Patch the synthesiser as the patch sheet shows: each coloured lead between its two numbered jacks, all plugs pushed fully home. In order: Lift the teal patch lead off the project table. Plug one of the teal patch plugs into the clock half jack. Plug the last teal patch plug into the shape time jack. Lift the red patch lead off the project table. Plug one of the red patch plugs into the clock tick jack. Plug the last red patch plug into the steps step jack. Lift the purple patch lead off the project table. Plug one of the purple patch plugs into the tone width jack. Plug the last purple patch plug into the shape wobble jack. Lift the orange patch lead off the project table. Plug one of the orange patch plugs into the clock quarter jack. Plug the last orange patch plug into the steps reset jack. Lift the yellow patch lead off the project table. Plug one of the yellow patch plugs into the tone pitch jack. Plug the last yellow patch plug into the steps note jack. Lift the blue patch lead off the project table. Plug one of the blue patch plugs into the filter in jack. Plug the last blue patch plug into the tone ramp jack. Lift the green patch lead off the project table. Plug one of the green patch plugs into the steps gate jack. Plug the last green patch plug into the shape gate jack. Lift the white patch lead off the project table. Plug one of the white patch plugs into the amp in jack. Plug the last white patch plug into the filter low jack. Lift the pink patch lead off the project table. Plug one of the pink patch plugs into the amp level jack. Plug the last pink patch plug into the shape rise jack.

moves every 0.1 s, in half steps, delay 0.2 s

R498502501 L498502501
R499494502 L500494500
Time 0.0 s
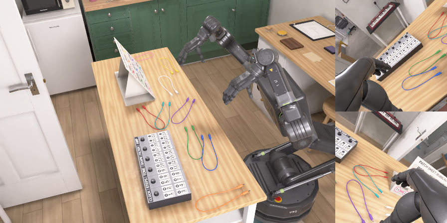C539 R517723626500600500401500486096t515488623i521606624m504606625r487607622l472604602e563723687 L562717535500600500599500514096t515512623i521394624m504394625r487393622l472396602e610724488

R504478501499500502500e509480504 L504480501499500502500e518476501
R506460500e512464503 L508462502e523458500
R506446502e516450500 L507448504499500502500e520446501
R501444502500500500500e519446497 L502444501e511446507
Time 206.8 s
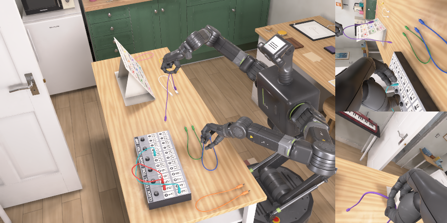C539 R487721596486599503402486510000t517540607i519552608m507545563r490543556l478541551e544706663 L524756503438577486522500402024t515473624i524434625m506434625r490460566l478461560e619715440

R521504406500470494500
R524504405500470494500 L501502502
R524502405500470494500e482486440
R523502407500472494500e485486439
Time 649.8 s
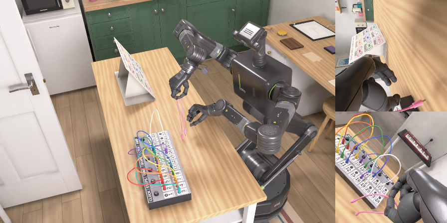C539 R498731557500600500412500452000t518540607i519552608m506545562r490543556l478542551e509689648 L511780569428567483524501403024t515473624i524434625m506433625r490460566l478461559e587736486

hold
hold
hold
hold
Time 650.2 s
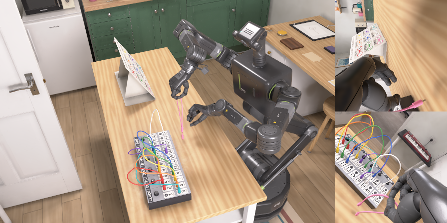C539 R498731557500600500412500452000t518540607i519552608m506545562r490543556l478542551e509689648 L511780569428567483524501403024t515473624i524434625m506433625r490460566l478461559e587736486

hold
hold
hold
hold
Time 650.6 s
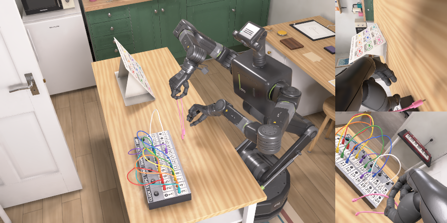C539 R498731557500600500412500452000t518540607i519552608m506545562r490543556l478542551e509689648 L511780569428567483524501403024t515473624i524434625m506433625r490460566l478461559e587736486

hold
hold
hold
hold
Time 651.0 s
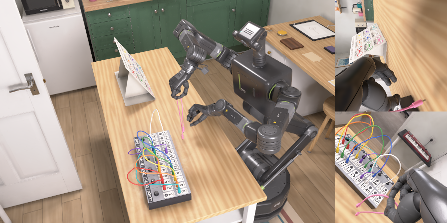C539 R498731557500600500412500452000t518540607i519552608m506545562r490543556l478542551e509689648 L511780569428567483524501403024t515473624i524434625m506433625r490460566l478461559e587736486

hold
hold
hold
hold
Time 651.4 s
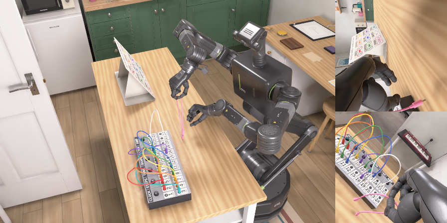C539 R498731557500600500412500452000t518540607i519552608m506545562r490543556l478542551e509689648 L511780569428567483524501403024t515473624i524434625m506433625r490460566l478461559e587736486

hold
hold
hold
R502506501
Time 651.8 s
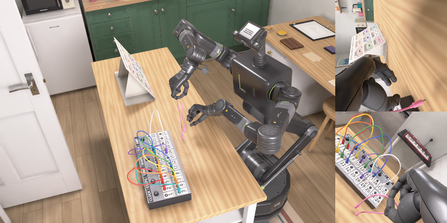C539 R498731557500600500412500452000t518540607i519552608m506545562r490543556l478542551e509689648 L511780569428567483524501403024t515473624i524434625m506433625r490460566l478461559e587736486

R502510501
R502512501
R501512503
hold
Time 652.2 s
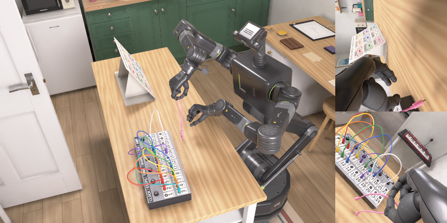C539 R498732557500600500412500452000t518540607i519552608m506545562r490543556l478542551e509689648 L511780569428567483524501403024t515473624i524434625m506433625r490460566l478461559e587736486

hold
hold
hold
hold
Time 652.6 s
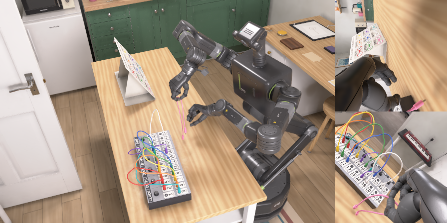C539 R498733557500600500412500452000t518540607i519552608m506545562r490543556l478542551e508690648 L511780569428567483524501403024t515473624i524434625m506433625r490460566l478461559e587736486

hold
hold
hold
hold
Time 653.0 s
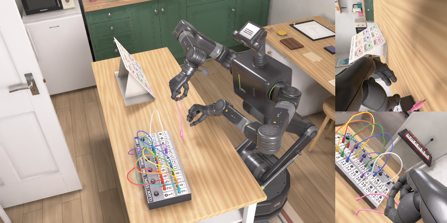C539 R498733557500600500412500452000t518540607i519552608m506545562r490543556l478542551e508690648 L511780569428567483524501403024t515473624i524434625m506433625r490460566l478461559e587736486

hold
hold
hold
hold
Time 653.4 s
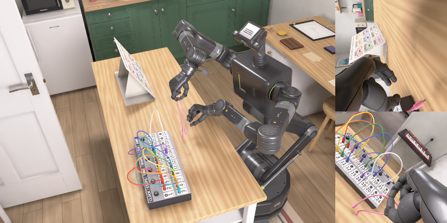C539 R498733557500600500412500452000t518540607i519552608m506545562r490543556l478542551e508690648 L511780569428567483524501403024t515473624i524434625m506433625r490460566l478461559e587736486

hold
hold
hold
hold
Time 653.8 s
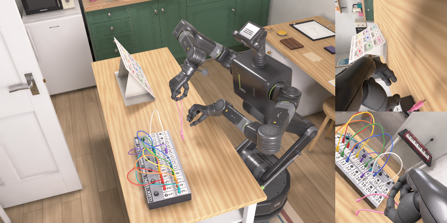C539 R498733557500600500412500452000t518540607i519552608m506545562r490543556l478542551e508690648 L511780569428567483524501403024t515473624i524434625m506433625r490460566l478461559e587736486

hold
hold
hold
hold
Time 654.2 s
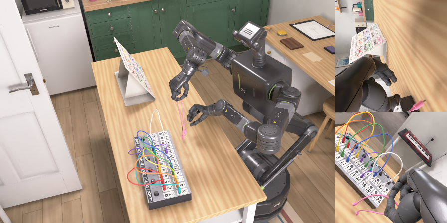C539 R498733557500600500412500452000t518540607i519552608m506545562r490543556l478542551e508690648 L511780569428567483524501403024t515473624i524434625m506433625r490460566l478461559e587736486

hold
hold
hold
hold
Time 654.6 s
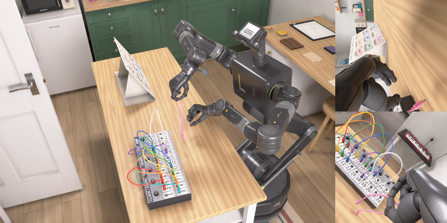C539 R498733557500600500412500452000t518540607i519552608m506545562r490543556l478542551e508690648 L511780569428567483524501403024t515473624i524434625m506433625r490460566l478461559e587736486

hold
hold
hold
hold
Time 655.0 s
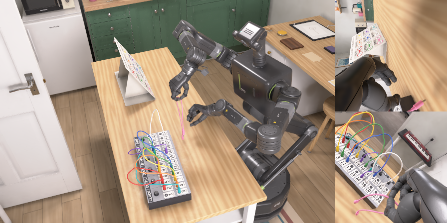C539 R498733557500600500412500452000t518540607i519552608m506545562r490543556l478542551e508690648 L511780569428567483524501403024t515473624i524434625m506433625r490460566l478461559e587736486

hold
hold
hold
hold
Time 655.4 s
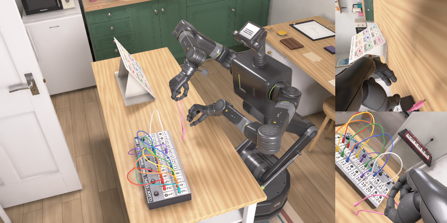C539 R498733557500600500412500452000t518540607i519552608m506545562r490543556l478542551e508690648 L511780569428567483524501403024t515473624i524434625m506433625r490460566l478461559e587736486

hold
hold
hold
hold
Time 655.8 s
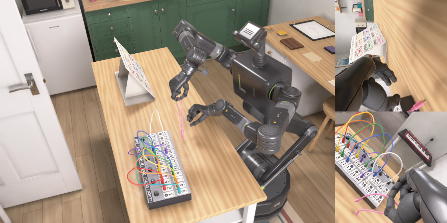C539 R498733557500600500412500452000t518540607i519552608m506545562r490543556l478542551e508690648 L511780569428567483524501403024t515473624i524434625m506433625r490460566l478461559e587736486

hold
hold
hold
hold
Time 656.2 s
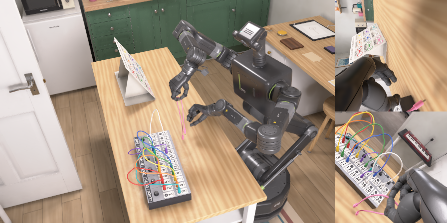C539 R498733557500600500412500452000t518540607i519552608m506545562r490543556l478542551e508690648 L511780569428567483524501403024t515473624i524434625m506433625r490460566l478461559e587736486

hold
hold
hold
hold
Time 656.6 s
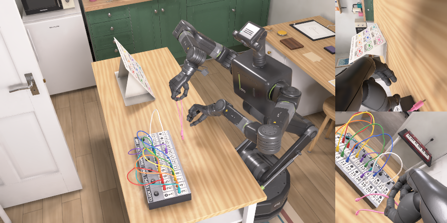C539 R498733557500600500412500452000t518540607i519552608m506545562r490543556l478542551e508690648 L511780569428567483524501403024t515473624i524434625m506433625r490460566l478461559e587736486

hold
hold
hold
hold
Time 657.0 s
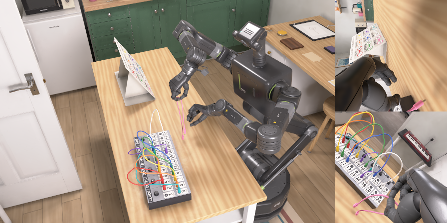C539 R498733557500600500412500452000t518540607i519552608m506545562r490543556l478542551e508690648 L511780569428567483524501403024t515473624i524434625m506433625r490460566l478461559e587736486

hold
L495510488503500499500
L486522475507500499500
L479534459512500499500
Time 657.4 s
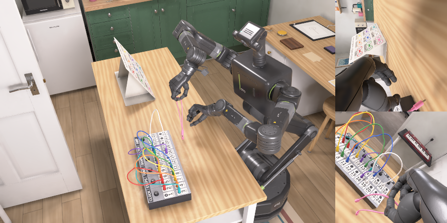C539 R498733557500600500412500452000t518540607i519552608m506545562r490543556l478542551e508690648 L511780569427567483523501403024t515473624i524434625m506433625r490460566l478461559e587736486

L474538455515502501500
L474538459513500500500
L475536471509500500500
L476528485504500500500
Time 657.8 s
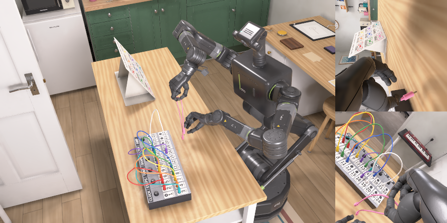C539 R498733557500600500412500452000t518540607i519552608m506545562r490543556l478542551e508690648 L506786561427568489523509403024t515473624i524434625m506433625r490460566l478461559e592740483

L478524495
L484518500
L488514501500500500500
hold
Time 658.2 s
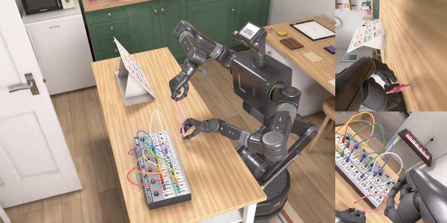C539 R498733557500600500412500452000t518540607i519552608m506545562r490543556l478542551e508690648 L501792557428568491523512404024t515473624i524434625m506433625r490460566l478461559e593742483

hold
hold
L502502501
hold
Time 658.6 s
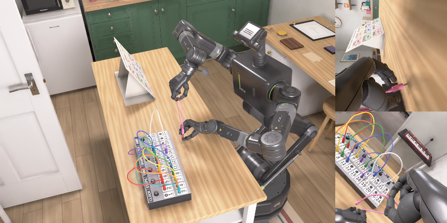C539 R498733557500600500412500452000t518540607i519552608m506545562r490543556l478542551e508690648 L500793557428568491523512404024t515473624i524434625m506433625r490460566l478461559e592743484

R502502501
hold
hold
hold
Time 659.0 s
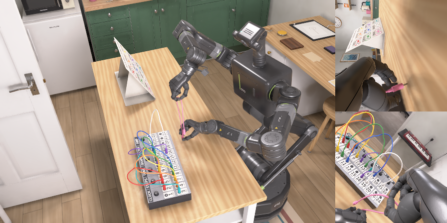C539 R498733557500600500412500452000t518540607i519552608m506545562r490543556l478542551e508690648 L500793557428568491523512404024t515473624i524434625m506433625r490460566l478461559e592743484

hold
hold
hold
hold
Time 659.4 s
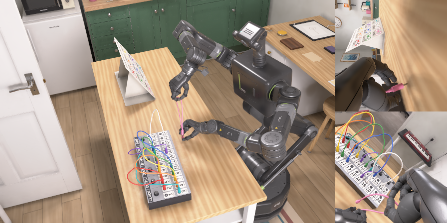C539 R498733557500600500412500452000t518540607i519552608m506545562r490543556l478542551e508690648 L500793557428568491523512404024t515473624i524434625m506433625r490460566l478461559e592743484

hold
hold
hold
hold
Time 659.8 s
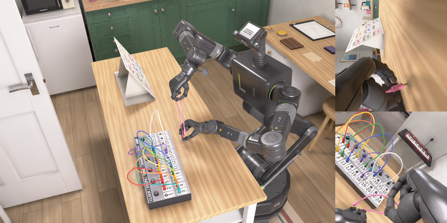C539 R498733557500600500412500452000t518540607i519552608m506545562r490543556l478542551e508690648 L500793557428568491523512404024t515473624i524434625m506433625r490460566l478461559e592743484

Lt500498500i500503500m500502500
Lt500495500i500505500m500504500
Li500505500m500505500
Lt500496500i500505500m500505500
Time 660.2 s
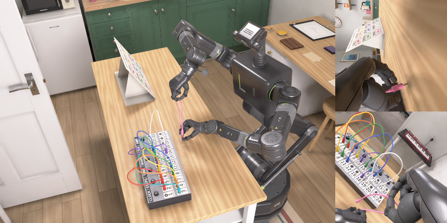C539 R498733557500600500412500452000t518540607i519552608m506545562r490543556l478542551e508690648 L500793557428568491523512404023t515472624i524435625m506434625r490460566l478461559e592743484

Lt500496500i500505500m500505500
Lt500496500i500505500m500505500
Lt500496500i500505500m500505500
Lt500496500i500501500m500505500
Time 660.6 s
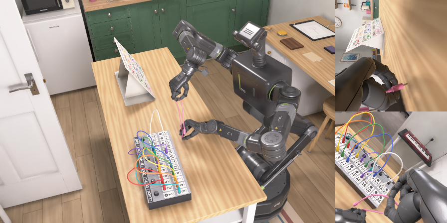C539 R498733557500600500412500452000t518540607i519552608m506545562r490543556l478542551e508690648 L500793557428568491523512404011t515467624i524441626m506440625r490460566l478461559e592743484

Lt500501500m500505500
Lt500495499i499504499m500502499
Lt501489496i499506498m499503497r500500497l501500498
Lt501490497
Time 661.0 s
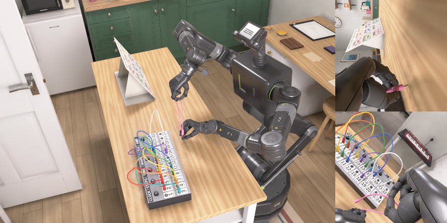C539 R498733557500600500412500452000t518540607i519552608m506545562r490543556l478542551e508690648 L500793557428568491523512404008t515467625i524443626m507445626r490460566l478461559e592743484

Lt501490497m500504498l501500497
Lt501490497i499506498r500500497l501500497
Lt501489497
Li498507498r500500497l500500498
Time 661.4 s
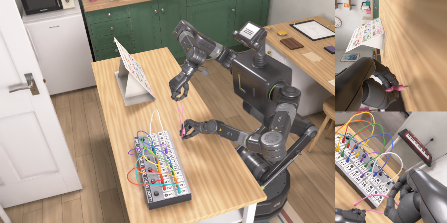C539 R498733557500600500412500452000t518540607i519552608m506545562r490543556l478542551e508690648 L500793557428568491523512404005t515464624i524444626m506444625r490460563l479461557e592743484

Lt501490497i498506498r500500497l500500498
hold
Li499507498m499505498r500499497l500499498
hold
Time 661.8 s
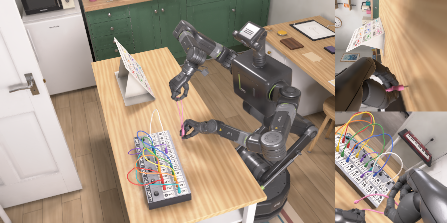C539 R498733557500600500412500452000t518540607i519552608m506545562r490543556l478542551e508690648 L500793557428568491523512404005t515464624i524444626m507444625r490460560l479461554e592743484

Lt501488496i499508497m499506498l500499498
Lt502486495i498508497m500506497r500499499
Lt502485495i498508497r500499499l500499499
Lm500506497l500499499
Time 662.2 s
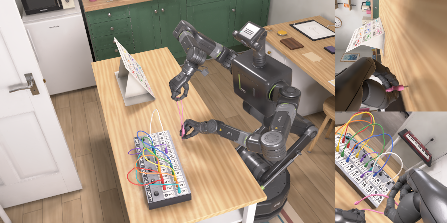C539 R498733557500600500412500452000t518540607i519552608m506545562r490543556l478542551e508690648 L500793557428568491523512404004t515464624i525445626m506445625r490459557l478460552e592743484

Lr500499499
Lr500499499
hold
hold
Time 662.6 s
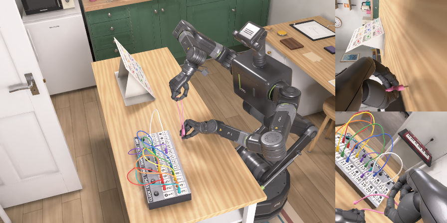C539 R498733557500600500412500452000t518540607i519552608m506545562r490543556l478542551e508690648 L500793557428568491523512404004t515464624i524445626m506445625r490458556l478459551e592743484

hold
hold
hold
R500480504 L500480504
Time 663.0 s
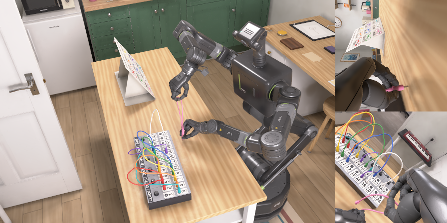C539 R498733557500600500412500452000t518540607i519552608m506545562r490543556l478542551e508690648 L500793557428568491523512404004t515464624i524445626m506445625r490458556l478459551e592743484

R496458507 L499456511497500501500
R492438511 L494430520496500503500
R484430517e516480509 L489422526494500503500e480426516
R465430518 L471426528494500503500
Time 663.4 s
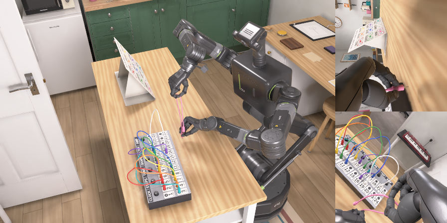C539 R497728558500600500412500452000t518540607i519552608m506545562r490543556l478542551e509689648 L500787558427568491523512403004t515464624i524445626m506445625r490458556l478459551e591740484

R446440516 L452440526495500502500
R426468503 L431466511496500500500
R413490489 L417488494497500501500
R410502481499500502500e489518465 L414502483
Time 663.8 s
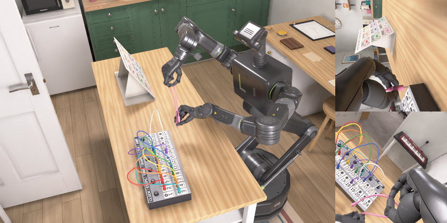C539 R486713560500600500412500452000t518540607i519552608m506545562r490543556l478542551e510687648 L490772563427567488523508403004t515464624i524445626m506445625r490458556l478458551e582723491

R413502481e492518460 L412500482498500504500e456482544
R415500481e494520452 L412496482e456530531
R415502481e494524443 L415504484
R419508482e497524442 L422508485499500502500
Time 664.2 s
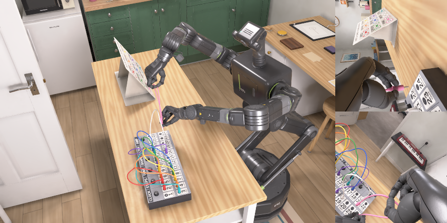C539 R469714556500600500412500452000t518540607i519552608m506545562r490543556l478542551e509690642 L473772559426566487523506403004t515464624i524445626m506445625r490458556l478458551e575717499

R433516485 L435516486
R461520493 L463520494
R489518499 L491520500
R505512503 L504512502
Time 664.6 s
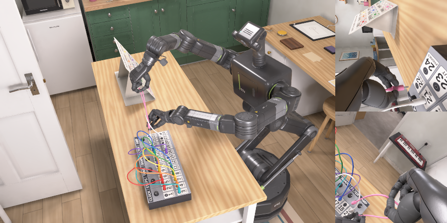C539 R453716552500600500412500452000t518540607i519552608m506545562r490543556l478542551e508696630 L457775556426566487523506403004t515464624i524445626m506445625r490458556l478459551e566733504

hold
hold
R501502498
hold
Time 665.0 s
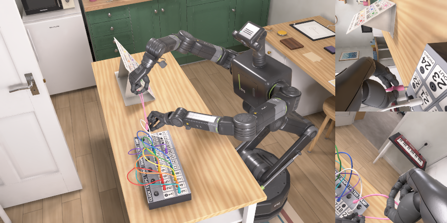C539 R453717552500600500412500452000t518540607i519552608m506545562r490543556l478542551e507697632 L457776556425565486523506403004t515464624i524445626m506445625r490458556l478459551e566734504

hold
hold
hold
R504500502 L504498502
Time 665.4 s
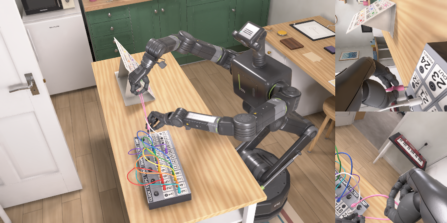C539 R453718552500600500412500452000t518540607i519552608m506545562r490543556l478542551e507697631 L457776556426565487523506403004t515464624i524445626m506445625r490458556l478459551e566734504

R504500502 L504498500
hold
hold
hold
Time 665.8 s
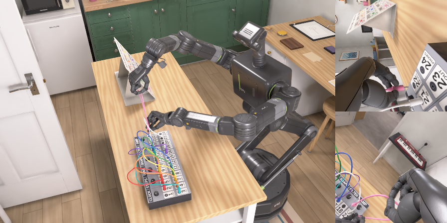C539 R453717552500600500412500452000t518540607i519552608m506545562r490543556l478542551e507697631 L457776556426565487523506403004t515464624i524445626m506445625r490458556l478459551e566734504

hold
R504504502 L502502501
R504508502 L502504501501500498500
R504512502 L502506501504500497500
R503514499 L502506501506500497500
